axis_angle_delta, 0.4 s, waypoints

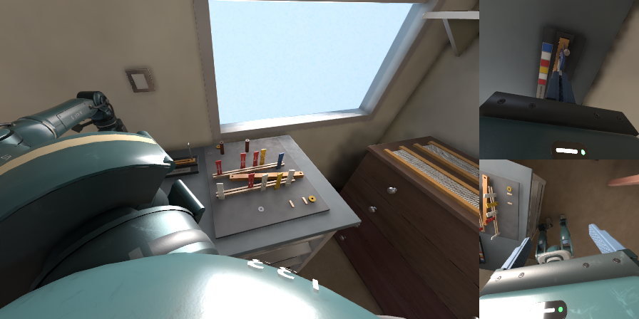R 390 -145 473, 0 0 -100, 0 -100 0, 110. L 86 755 134, -1 0 -100, 51 86 0, 3. Base. Head 47 42. Camera 86 61 549, 51 54 -67, 73 -68 0

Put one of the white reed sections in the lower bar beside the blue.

left position: -0.1 0.1 -1.1; gripper: 0.0
base: 0.0 0.0 0.0
